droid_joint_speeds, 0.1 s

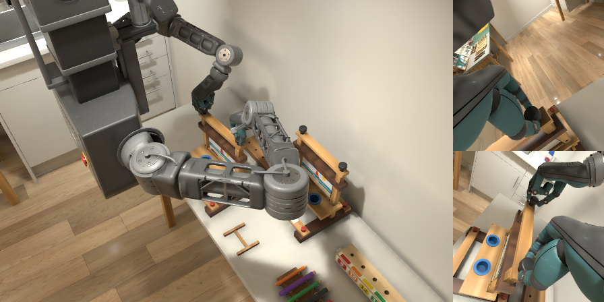R joints 101 55 -109 126 101 -42 -20, 390 -78 312, 0 0 -100, 11 99 0, 10, tips 15 29 124, 15 65 125, 7 45 63, -10 43 56. L joints 90 37 -98 105 123 -97 -111, 369 121 313, 0 0 -100, 100 0 0, 12, tips 16 -27 124, 15 -64 125, 7 -45 63, -10 -43 56. Torso joints 560. Base. Camera -153 -947 1366, 34 59 -73, 85 -52 -3

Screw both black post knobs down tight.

[-0.08, 0.07, 0.12, 0.42, -1.62, -0.18, 2.42, 1.00, 0.000, 0.000, 0.000, 0.000, 0.000, 0.000, 0.000, 0.000, 0.000, 0.000, 0.000, 0.000, 0.18, -0.25, -0.17, 0.01, -0.15, -0.33, -0.88, 1.00, 0.000, -0.031, -0.010, 0.002, 0.021, -0.010, 0.000, 0.000, 0.000, 0.000, 0.000, 0.000, -0.009, 0.000, 0.000, 0.00]
